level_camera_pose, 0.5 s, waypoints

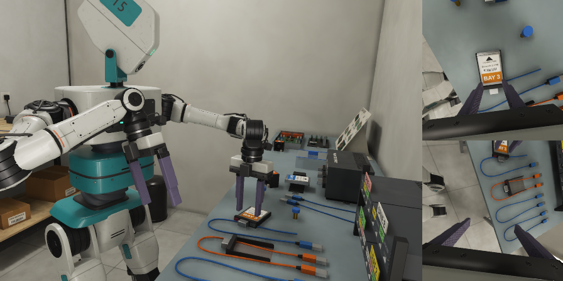R -119 329 759, 32 94 -13, 66 -31 -69, 128. L 135 431 945, 0 100 0, 82 0 -57, 54. Base. Camera 478, 1 22 98, 100 -4 0
R470582440532594487566469431128 L534608486500600500582500443054 B500500500

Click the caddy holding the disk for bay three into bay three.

L526608475528588538582499443054
